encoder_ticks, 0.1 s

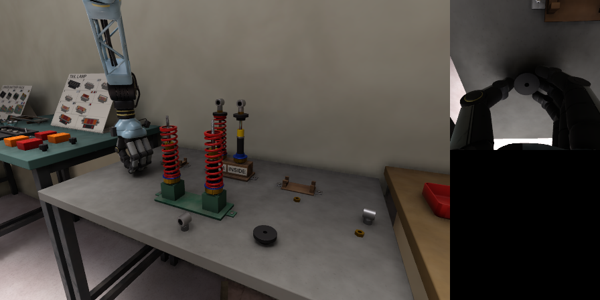R joints -20 61 15 76 -18 45 140, 770 383 33, 0 0 -100, -17 -99 0, 47, tips 0 -33 175, 30 28 177, 0 37 179, -30 28 177. Torso joints 509. Camera 141 -244 343, 89 35 -30, 37 -93 0
1824,2741,2215,2913,1838,2562,3639,47,0,-33,175,30,28,177,0,37,179,-30,28,177,509

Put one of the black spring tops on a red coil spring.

1842,2695,2228,2950,1836,2574,3638,32,0,-25,173,30,27,177,0,24,176,-30,26,177,509
